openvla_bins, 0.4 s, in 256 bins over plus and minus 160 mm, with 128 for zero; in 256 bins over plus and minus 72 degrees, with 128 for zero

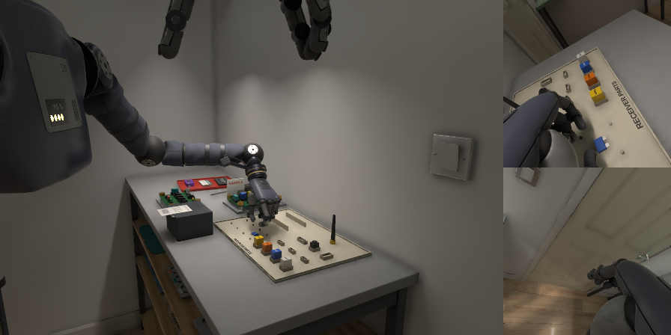R -10 -104 288, 0 98 22, 100 -2 6, 96, tips 15 -12 123, 21 106 124, 4 106 125, -13 107 122, -28 104 102. L 15 169 1000, -14 98 12, -51 -18 84, 15, tips 17 -26 107, 17 -69 108, 7 -43 74, -10 -40 66, -21 -39 59. Base. Camera 414, 0 -98 -21

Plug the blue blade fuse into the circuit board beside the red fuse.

128 128 128 128 128 128 255 128 128 128 128 128 128 128 128 128 128 128 128 128 128 128 133 129 131 114 121 150 41 128 128 128 128 128 128 128 128 128 128 128 128 128 128 128 128 128 128
